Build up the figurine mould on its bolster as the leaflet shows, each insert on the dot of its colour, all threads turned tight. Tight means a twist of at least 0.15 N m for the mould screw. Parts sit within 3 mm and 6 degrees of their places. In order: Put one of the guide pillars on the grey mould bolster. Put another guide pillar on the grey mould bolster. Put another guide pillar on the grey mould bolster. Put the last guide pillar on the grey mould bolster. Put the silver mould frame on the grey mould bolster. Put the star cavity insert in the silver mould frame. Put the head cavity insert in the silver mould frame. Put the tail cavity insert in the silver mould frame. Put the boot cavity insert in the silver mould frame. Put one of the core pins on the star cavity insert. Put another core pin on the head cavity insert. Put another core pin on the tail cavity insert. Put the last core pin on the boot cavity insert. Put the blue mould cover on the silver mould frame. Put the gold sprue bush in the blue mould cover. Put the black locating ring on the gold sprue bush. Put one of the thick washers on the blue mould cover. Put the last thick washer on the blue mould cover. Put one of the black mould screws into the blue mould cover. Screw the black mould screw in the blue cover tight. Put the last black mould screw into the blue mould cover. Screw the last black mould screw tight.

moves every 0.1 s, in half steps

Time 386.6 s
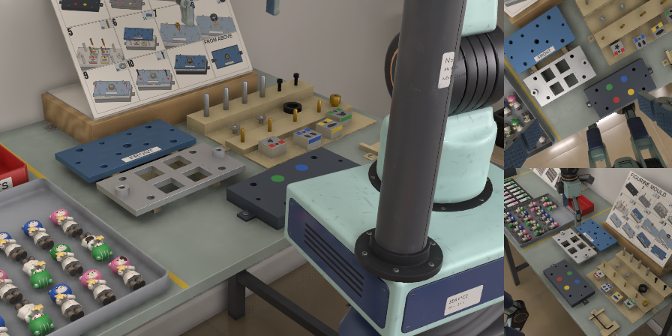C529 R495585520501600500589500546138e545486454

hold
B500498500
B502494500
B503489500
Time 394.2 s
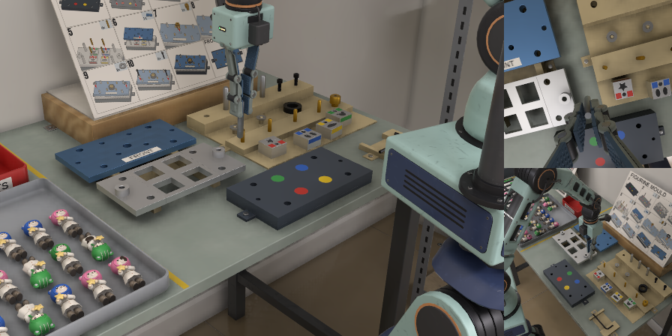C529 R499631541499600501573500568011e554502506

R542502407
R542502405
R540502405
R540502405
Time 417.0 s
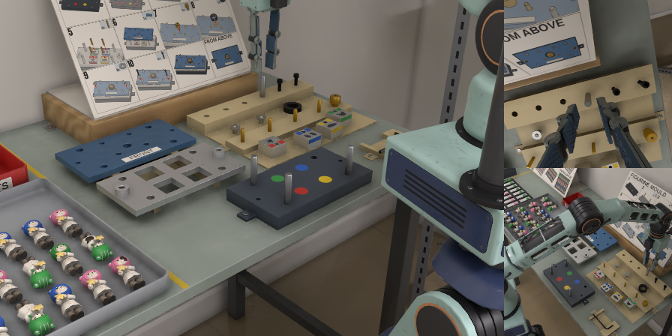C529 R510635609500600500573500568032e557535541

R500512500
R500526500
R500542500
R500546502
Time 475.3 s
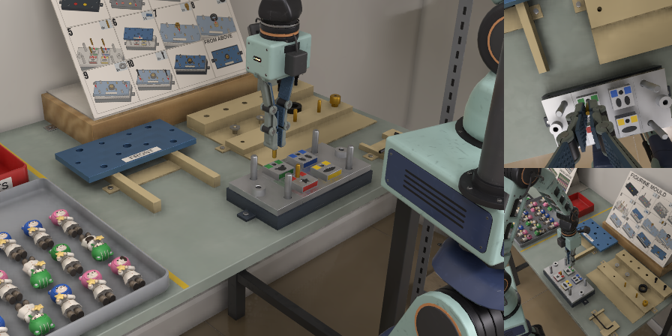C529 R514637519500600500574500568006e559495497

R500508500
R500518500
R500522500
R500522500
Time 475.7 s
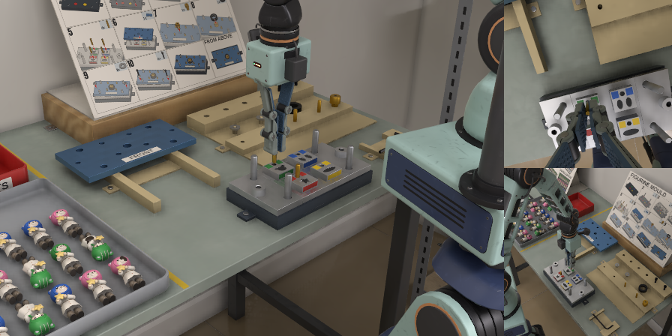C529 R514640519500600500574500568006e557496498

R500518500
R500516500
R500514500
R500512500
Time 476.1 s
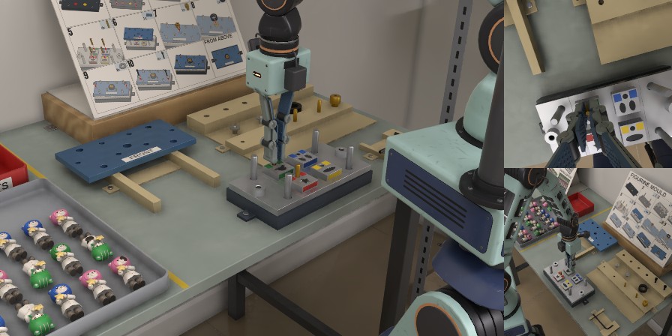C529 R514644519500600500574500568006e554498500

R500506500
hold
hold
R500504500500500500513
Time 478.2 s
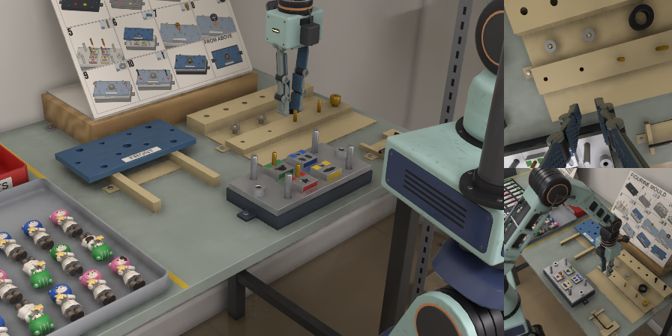C529 R523638563500600499574501568026e565505519

R522510600
R521512588
R515516563
R507522533
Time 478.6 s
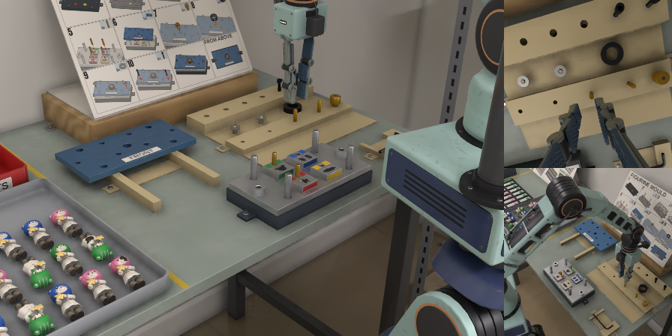C529 R527641582500600499574501568026e567513529

R501520510
R500510502
hold
hold
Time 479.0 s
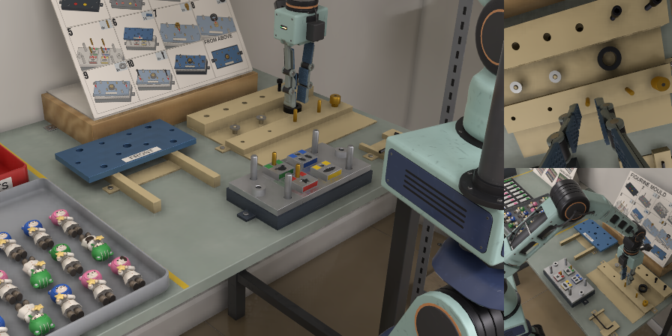C529 R527644583500600500574500568026e566515531

hold
R500512500
R500526500
R500532500
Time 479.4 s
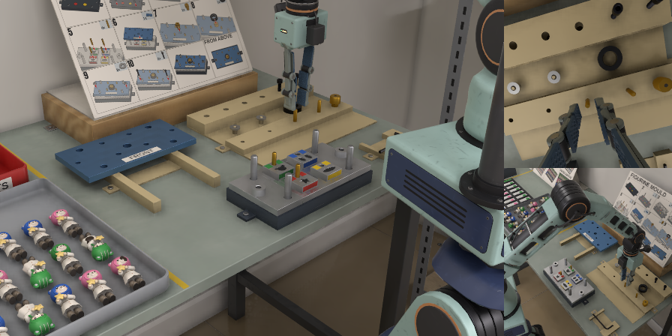C529 R527646583500600500574500568026e566516532

R500530500
R500522500
R498512500
R500506498
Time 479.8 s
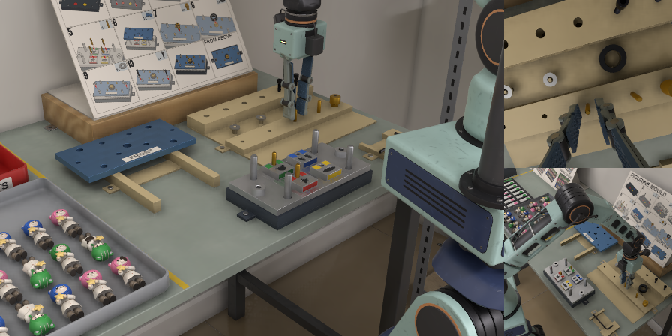C529 R527651583500600500574500568026e564519534

hold
R500500500
R500498500500500500474
R500500500
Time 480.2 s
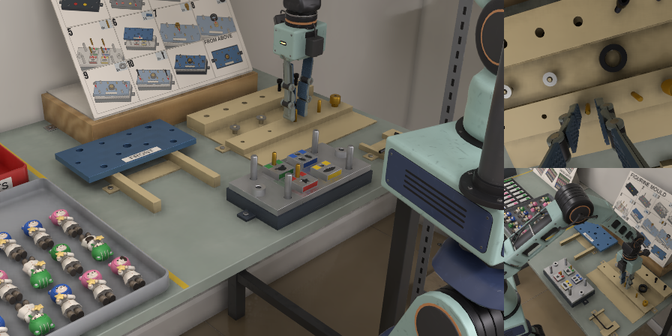C529 R527651583500600500574500568024e564519534

hold
hold
hold
hold
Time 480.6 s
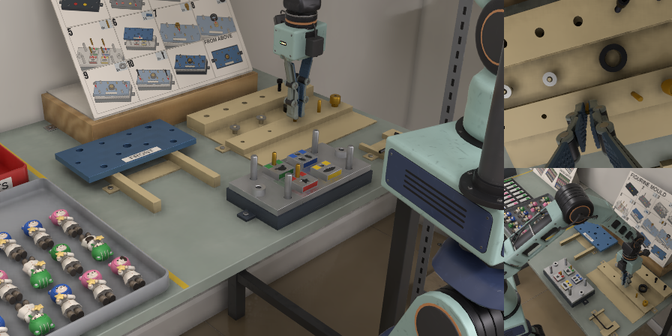C529 R527651583500600500574500568007e564519534

hold
hold
R500474500
R500448496
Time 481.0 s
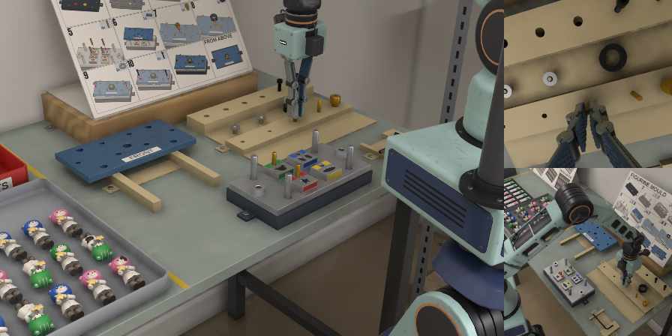C529 R527650583500600500574500568006e565518533

R502438472
R505446446
R509458422
R510466409
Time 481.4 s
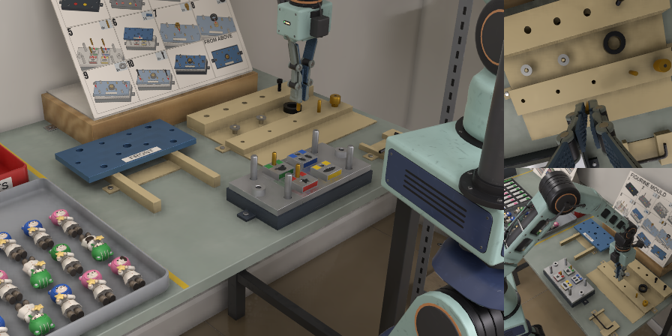C529 R528639575499600501574500568006e568506523

R511470401
R513472401
R513472399
R511470401
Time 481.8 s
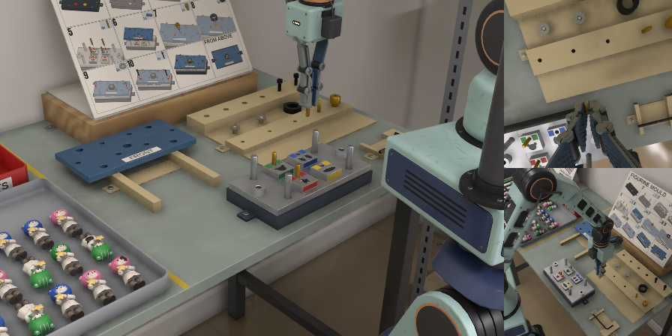C529 R532631551499600501574500568006e571495508

R511470401
R511474401
R510486403
R510502407
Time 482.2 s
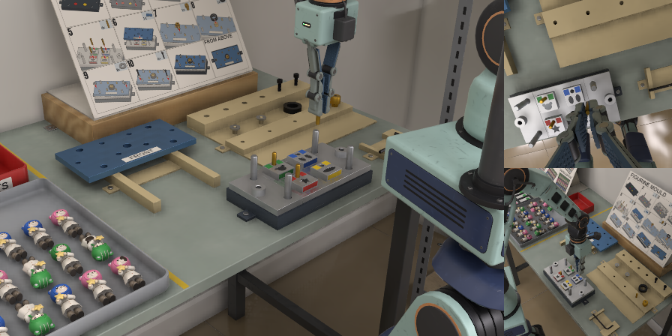C529 R534626532500600501574500568006e576488492

R506532432
R503554460
R501552484
R500534496
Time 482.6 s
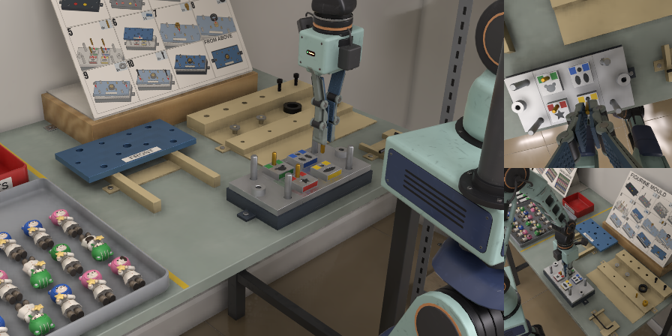C529 R535634519500600500574500568006e572489494

R500516498
R500504500
hold
hold
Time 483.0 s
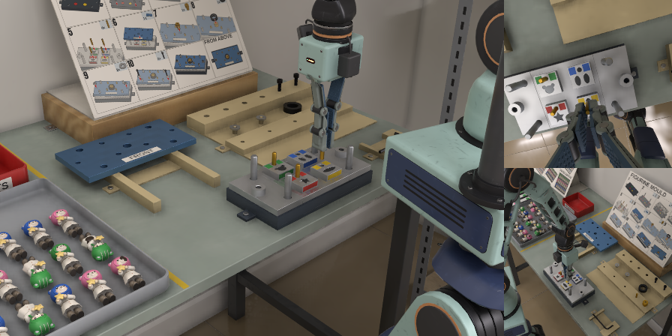C529 R535637518500600500573500568006e571490495

R502508500
R502516500
R500522502
R500522500
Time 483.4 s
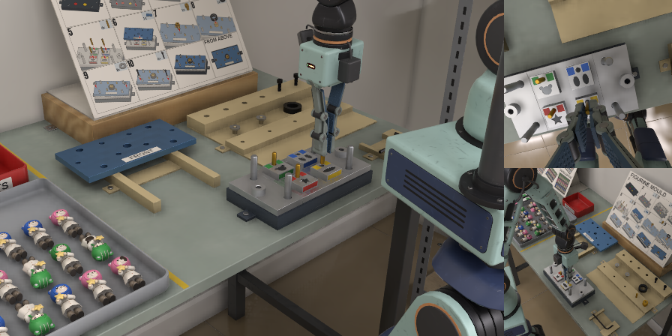C529 R536640519500600500574500568006e569491497

R500518500
R500516500
R500514500
R500512500
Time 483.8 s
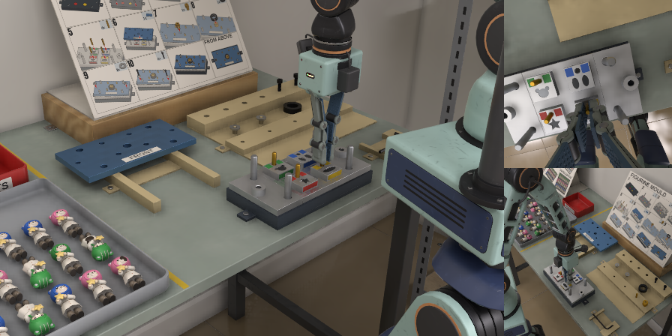C529 R536644519500600500573500568006e566493500

R500506500
R500504500
hold
hold
R500504500500500500514
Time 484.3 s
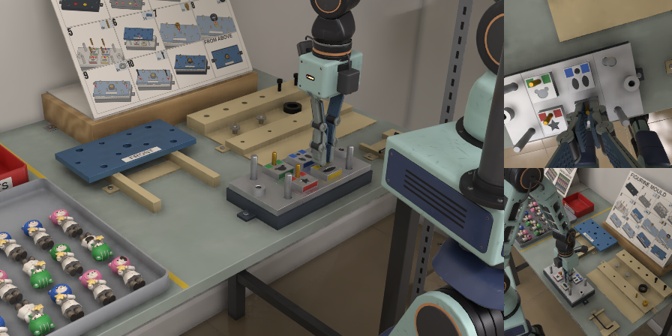C529 R536644519500600500574500568006e565494500

hold
hold
hold
R500486500
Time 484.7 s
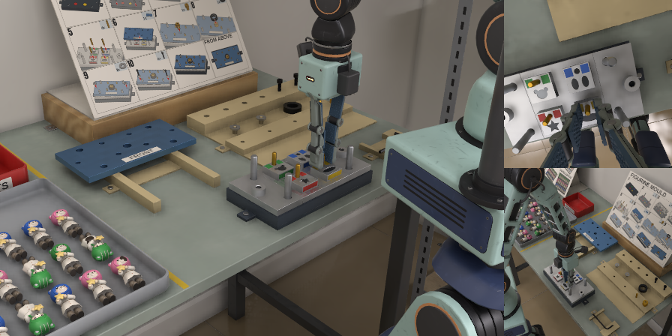C529 R536645519500600500574500568021e565494500

R500464500
R501446510500500500505
R504440528
R503454556
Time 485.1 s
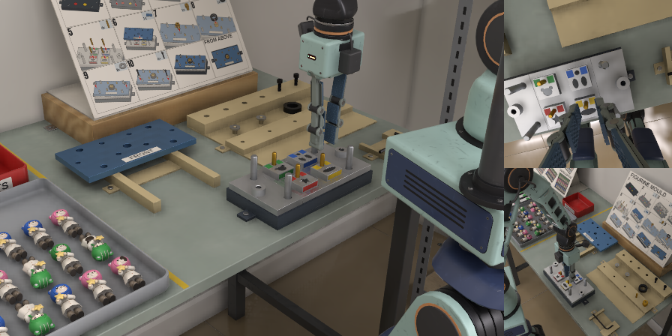C529 R536636520500600500574500568025e573489495

R505482583
R508502597
R509508601
R509506601
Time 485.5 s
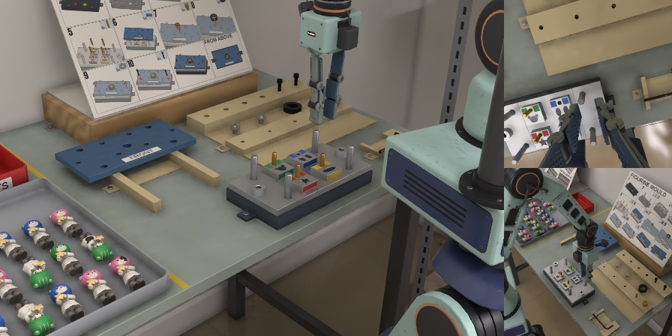C529 R537633541500600499573501568026e574492504

R509506601
R509506601
R509506601
R507506601e507536557
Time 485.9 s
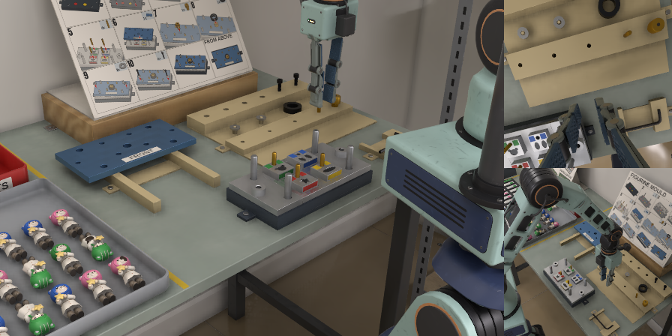C529 R539634563500600499573501568026e574499516

R507508603
R507508601
R510506599
R509514587
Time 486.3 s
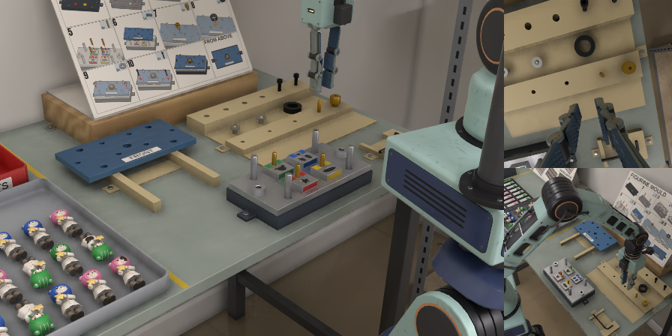C529 R540635583500600499574501568026e575509529

R506532567
R503538540
R501532516
R500522504
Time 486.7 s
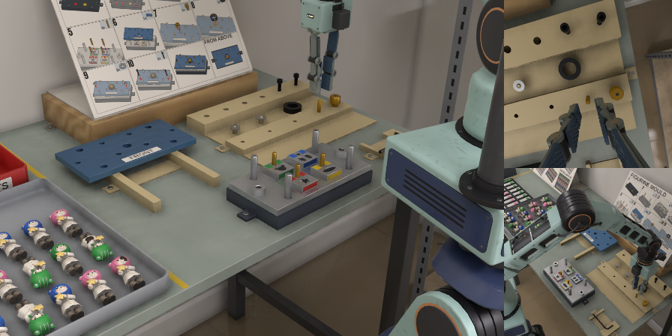C529 R541642596500600499574501568026e575517536

hold
hold
hold
R500512500
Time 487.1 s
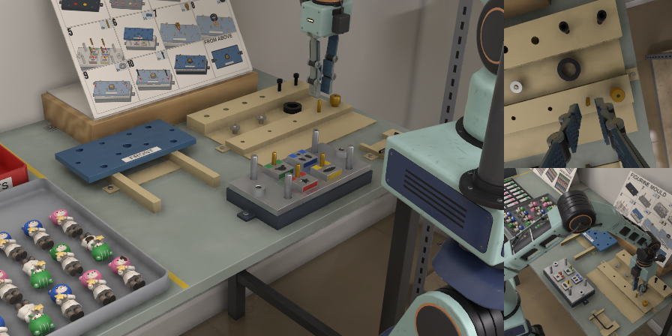C529 R541644596500600500574500568026e574518536

R500526500
R500534500
R500530500
R500522500
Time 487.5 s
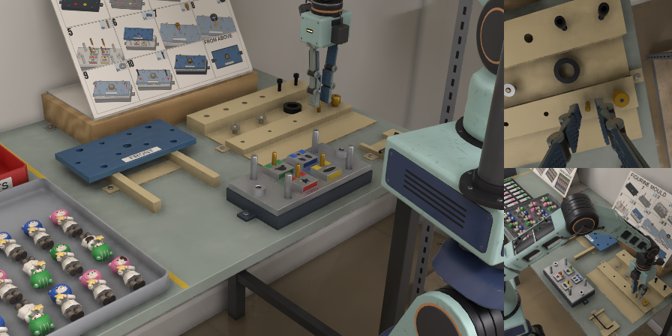C529 R541649596500600500574500568026e573521539

R500514500
hold
hold
R500500500500500500474
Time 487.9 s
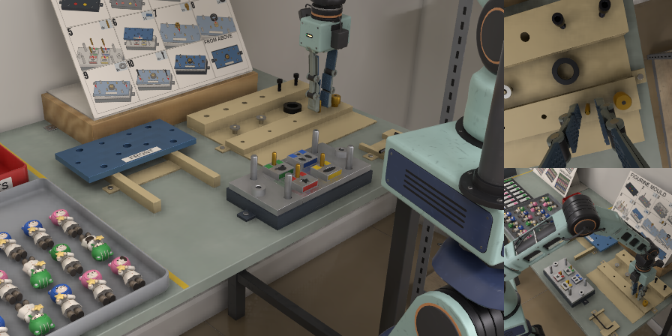C529 R541651596500600500574500568026e573522539

hold
hold
hold
hold
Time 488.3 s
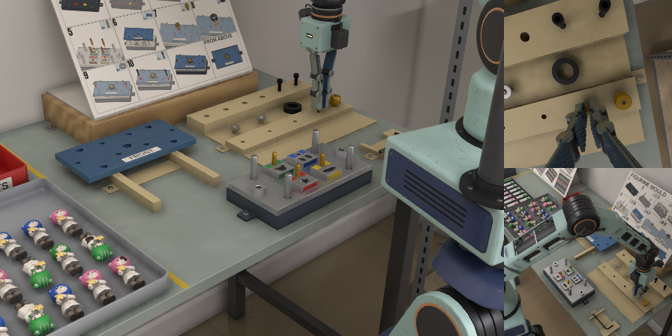C529 R541652596500600500574500568007e573522539

hold
hold
hold
R500472500
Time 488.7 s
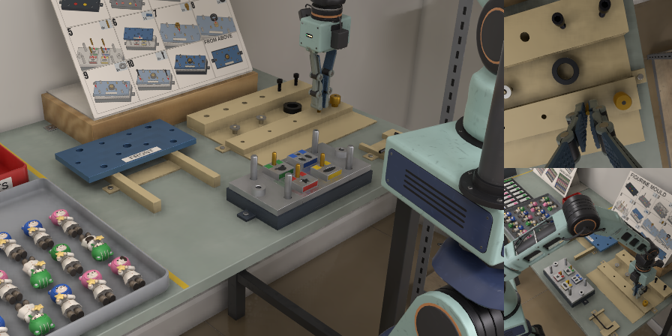C529 R541652596500600500574500568006e573522539

R498448496
R494444473
R486458449
R480472426
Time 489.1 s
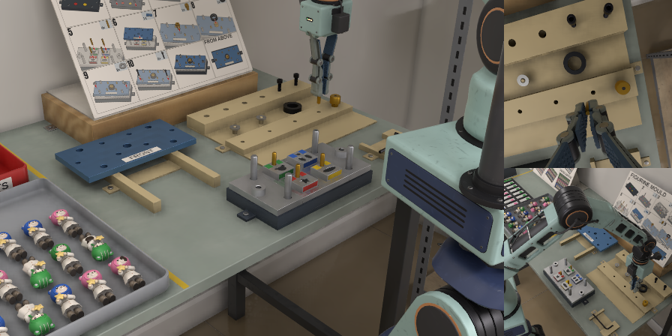C529 R540641590499600500574500568006e574514533

R478484410
R476488404
R478490406
R478490406
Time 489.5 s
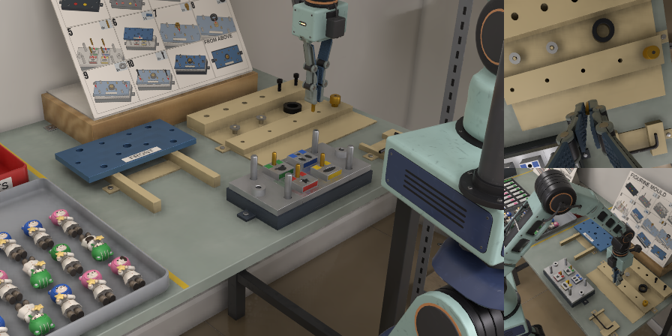C529 R535638570500600501574500568006e571504521

R476490406
R476488404
R476488406
R476490406
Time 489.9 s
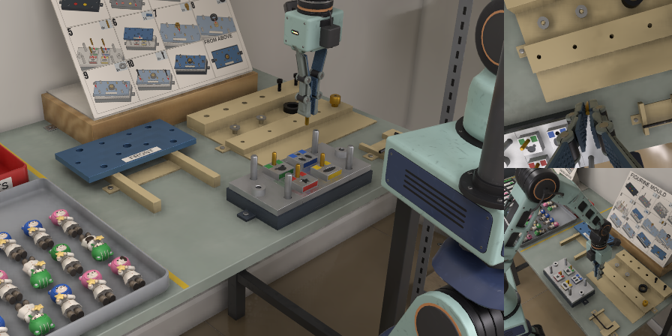C529 R530636549500600501574500568006e569497510

R478490408
R481494420
R483500436
R491512463
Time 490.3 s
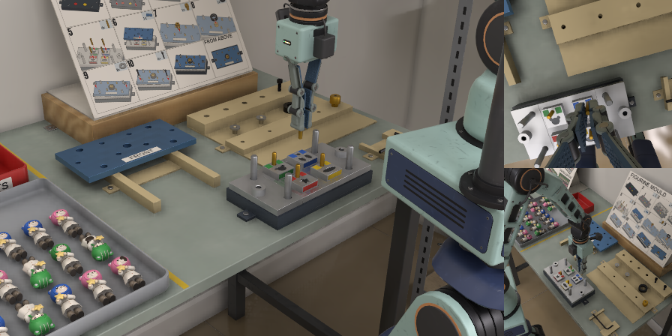C529 R526634531500600501574500568006e567493501

R495520484
hold
R500504500
hold
